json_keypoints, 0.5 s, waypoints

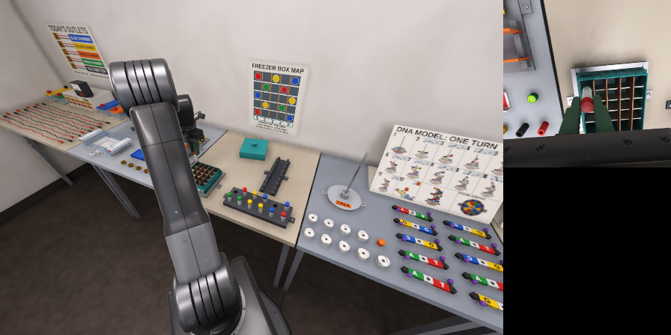R 643 -91 925, 0 0 -100, -76 -65 0, 17. Base. Camera -92 -36 1443, 67 -32 -67, -43 -90 0
{"arm": {"points": [643.5, -91.0, 1044.8, 657.4, -79.6, 924.7, 629.3, -103.3, 924.8]}, "base": [0.0, 0.0, 0.000]}

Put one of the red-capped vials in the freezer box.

{"arm": {"points": [643.1, -91.7, 1036.2, 655.9, -81.2, 916.2, 630.6, -102.6, 916.2]}, "base": [0.1, 0.0, 0.000]}
